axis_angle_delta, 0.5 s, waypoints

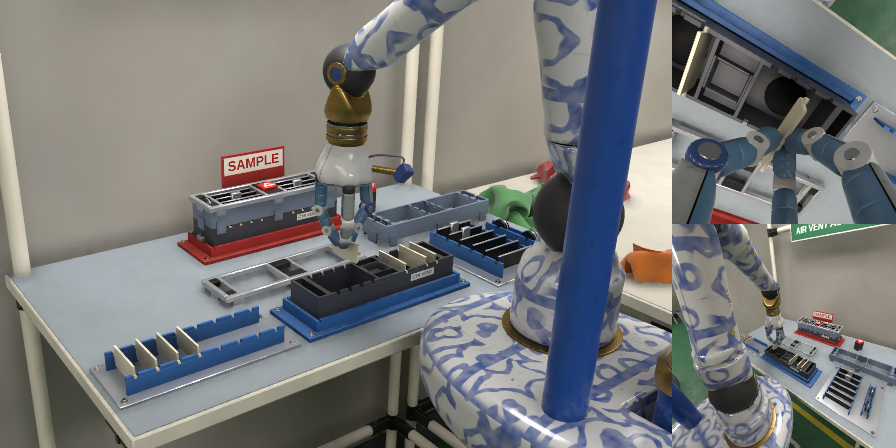R 358 150 124, 0 1 -100, 1 100 1, 3, tips 0 -11 147, 7 5 147, -6 4 147. Base. Camera -478 807 563, 74 -57 -37, -60 -80 2

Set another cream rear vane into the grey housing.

position: 0.0 -11.1 -1.3; rotation: -0.81 -0.59 -0.02 0.5; gripper: 0.0; thumb: 0.0 0.3 -0.1; index: -0.2 -0.2 -0.1; middle: 0.4 -0.2 -0.2
base: 0.0 0.0 0.0
